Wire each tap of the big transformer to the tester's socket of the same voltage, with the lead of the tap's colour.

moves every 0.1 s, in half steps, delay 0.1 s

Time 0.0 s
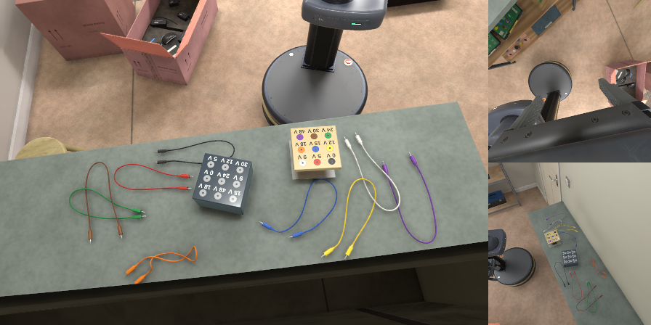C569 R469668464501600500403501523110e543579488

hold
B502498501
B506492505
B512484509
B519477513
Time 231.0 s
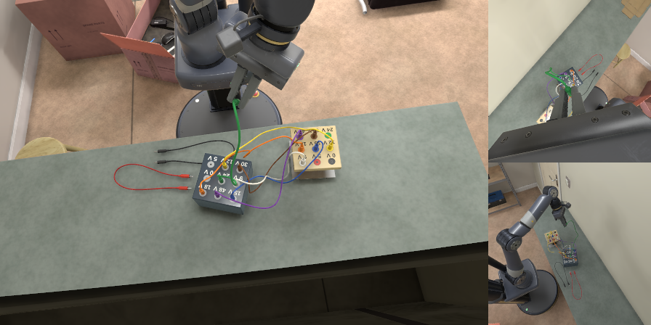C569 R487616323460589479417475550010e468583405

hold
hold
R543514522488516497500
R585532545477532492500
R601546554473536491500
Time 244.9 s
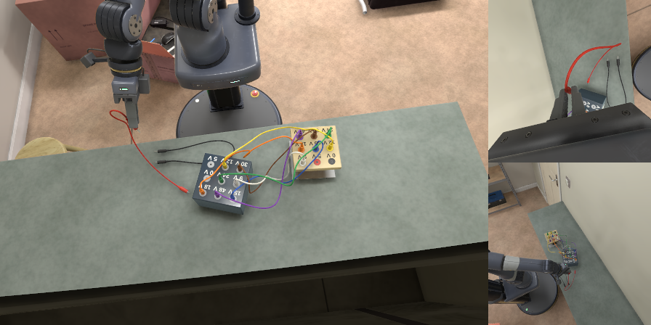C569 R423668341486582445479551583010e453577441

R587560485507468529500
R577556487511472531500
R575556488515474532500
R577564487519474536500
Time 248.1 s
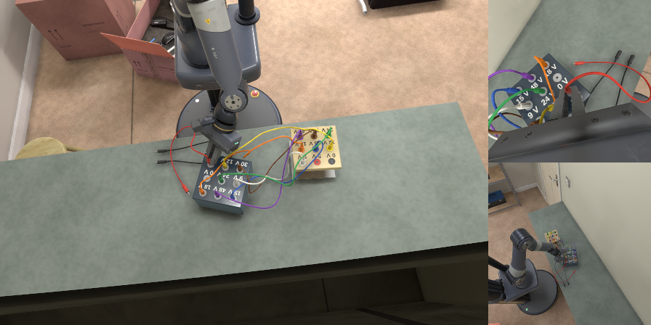C569 R458714335461582458426500568010e467589391

R497516501
R497520501
R497524501
R497526501
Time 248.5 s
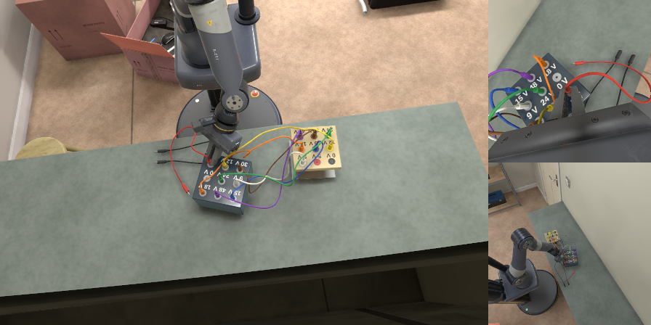C569 R458715335461581457426500568010e468590390

R497526501
hold
hold
R497510501
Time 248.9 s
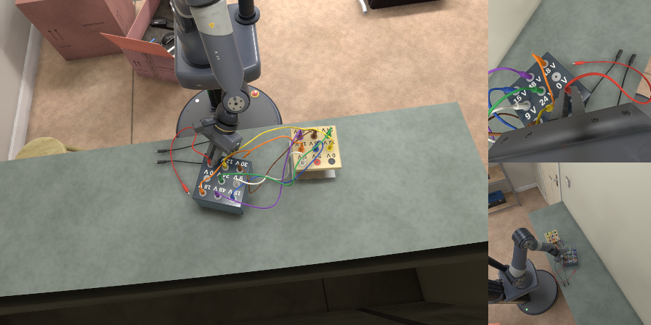C569 R458716335460581457426500568010e469590389

R497500501
R497498501
hold
hold
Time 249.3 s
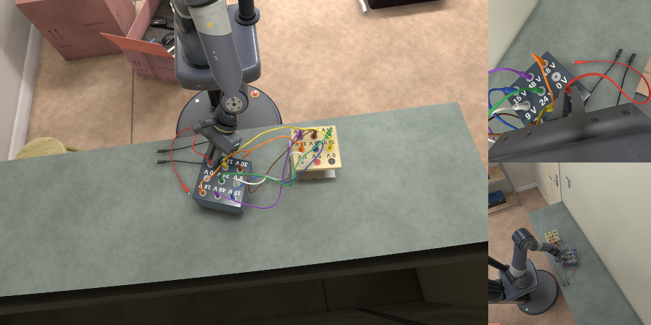C569 R458716335462582458426500568010e468590390

hold
R497498501500502500516
hold
R499498502500500500500
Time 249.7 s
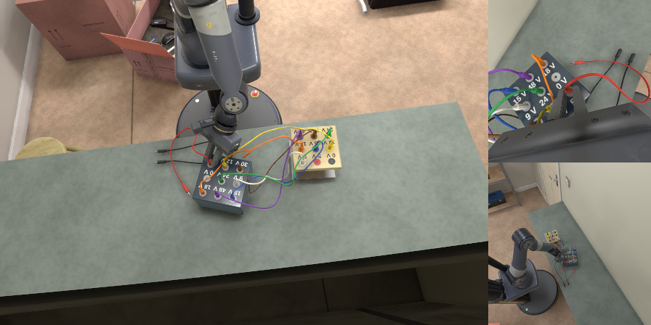C569 R458715335461582458427500568020e468590390

hold
R502490505501500498500
R509474510500502496500
R513458516499510487500
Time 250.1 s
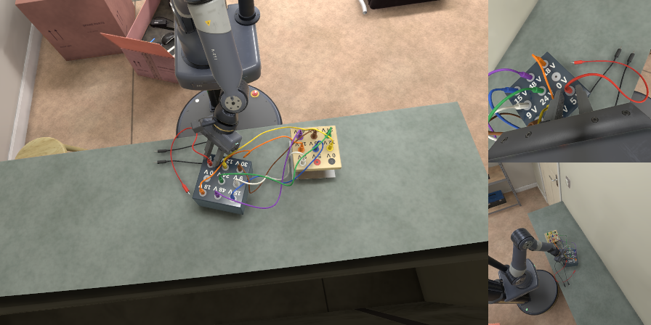C569 R458714336462583459427500568026e468589391

R516448518498520475500
R507446514499526467500
R492450508499530462500
R475456498498532458500
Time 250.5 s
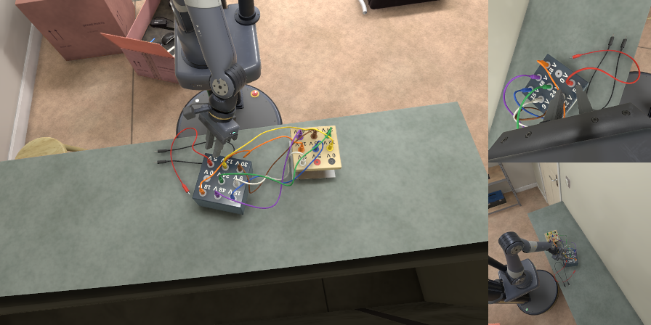C569 R460703339473589463440514579026e462583403

R460470492498532458500
R451484488498532458500
R445490485498534458500
R443494485498534460500
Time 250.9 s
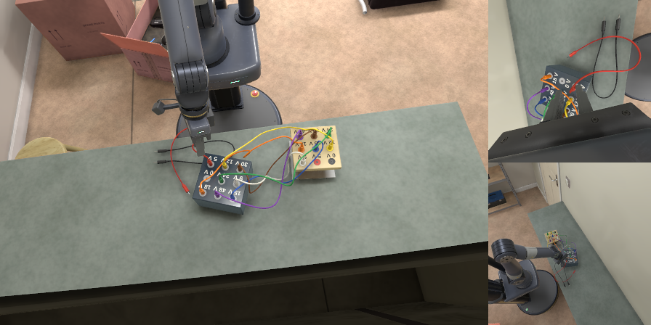C569 R452698337494594466469531590026e453579412

R445500485498532460500
R449508487496532457500
R453518489498532458500
R457530488498532458500
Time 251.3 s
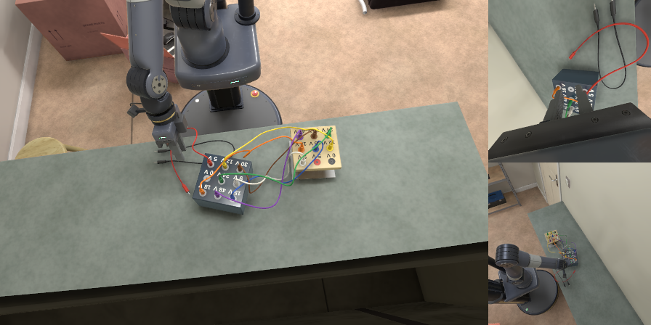C569 R441698334515592463503537593026e445580409

R465540490498532460500
R473546493496534457500
R478548495496532457500
R482550497498532460500
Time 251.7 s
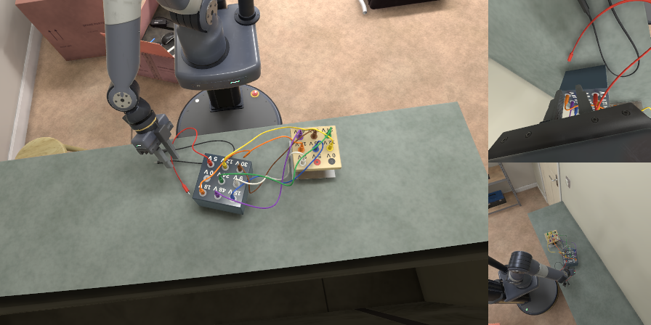C569 R434707332533583456537532587026e434585398

R484550496498534460500
R486552496498534460500
R486552496498532460500
R488552497497530462500
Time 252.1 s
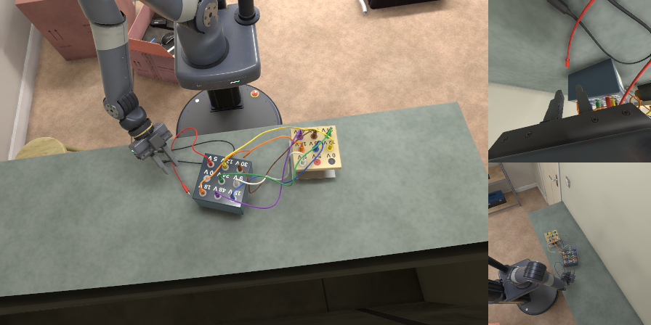C569 R430718330545570445565517574026e420596387

R490554498498528464500
R494548499498520473500
R496544500498510484500
R499530502501504494500
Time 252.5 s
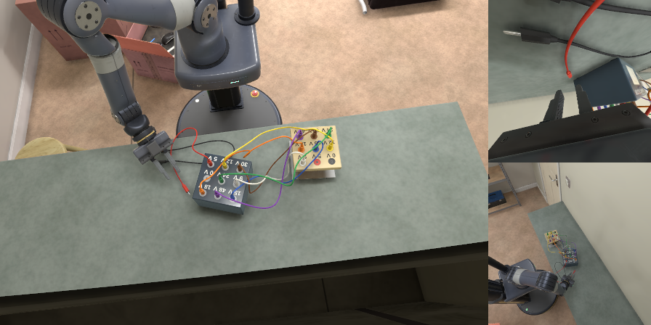C569 R428730330549558435579501561026e407611377

hold
hold
hold
hold
R500500500
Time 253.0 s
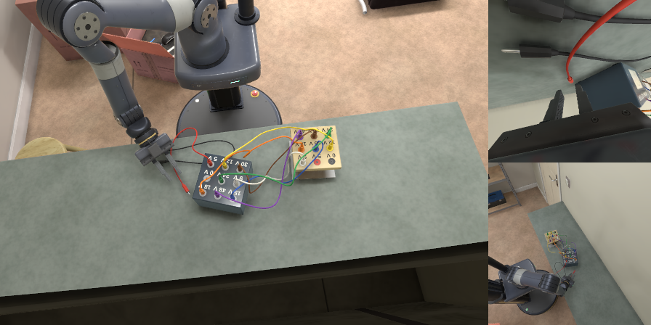C569 R428732330549558435580500560026e404615375

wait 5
R501498503
hold
R502500501
hold
hold
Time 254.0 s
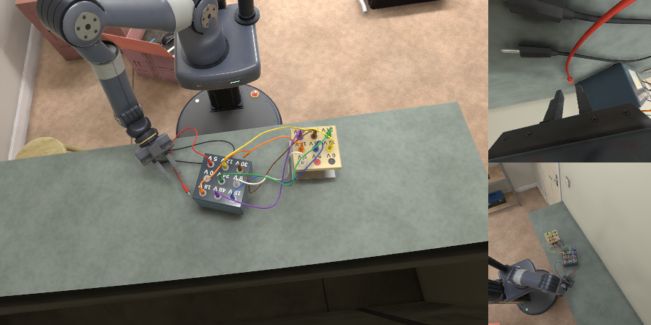C569 R428732330549558435580500560026e405615375

R510502491
R519508480498502499500
R527514472
R530518469500504500500
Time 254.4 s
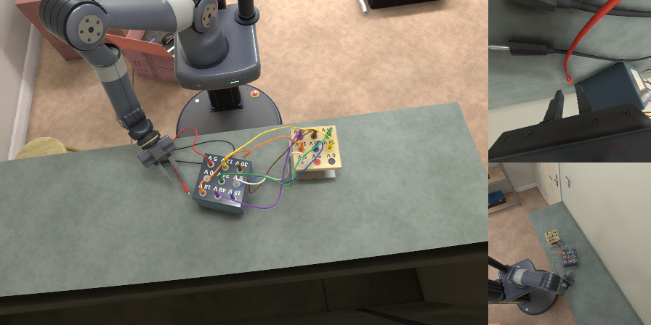C569 R430733327549557434580500560026e406616373

R525522478
R513524490
R503520497498500499500
R500514500
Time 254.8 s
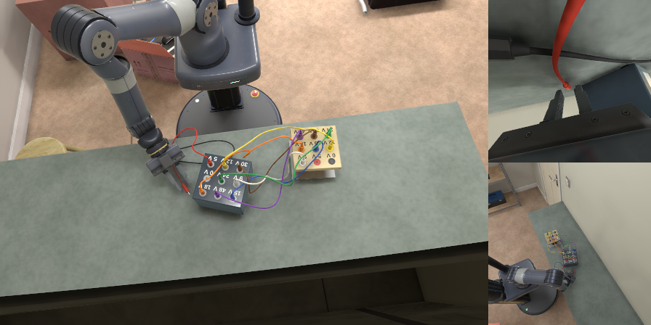C569 R435738322548557434581500558026e410621367

R499508502
hold
hold
R499502502502500501474
hold
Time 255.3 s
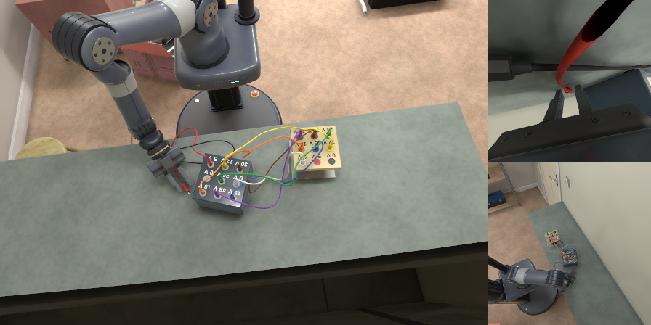C569 R435740322548556433581500558026e409623366

hold
hold
hold
hold
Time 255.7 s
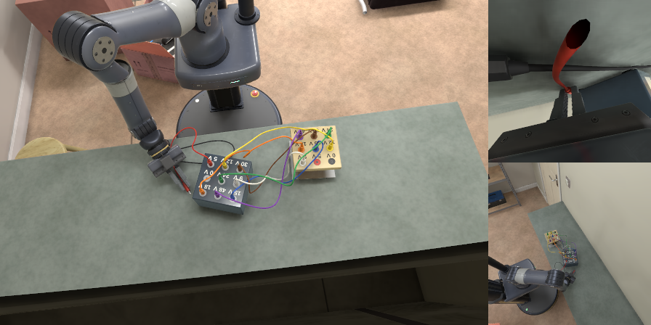C569 R436740323549557434581499559010e409623366

hold
hold
R498480499
R496454498500498504500
R497422503504492510500
